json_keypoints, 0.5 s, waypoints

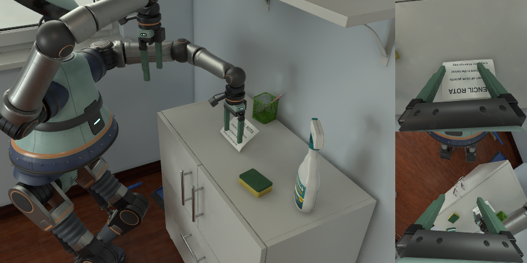R 344 50 342, 0 0 -100, 0 100 0, 80. L 565 212 51, 0 1 -100, -72 69 0, 80. Camera 834 -921 846, -28 78 -56, 94 33 -1
{"right": {"points": [344.1, 49.5, 461.7, 344.2, -0.4, 341.7, 344.3, 99.6, 341.7]}, "left": {"points": [564.2, 210.9, 171.3, 528.8, 246.5, 51.5, 600.5, 177.3, 51.1]}}

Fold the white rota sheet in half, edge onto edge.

{"right": {"points": [344.1, 49.3, 461.8, 344.1, -0.6, 341.7, 344.2, 99.4, 341.8]}, "left": {"points": [571.4, 203.5, 127.9, 535.6, 238.9, 8.1, 608.0, 170.3, 7.7]}}
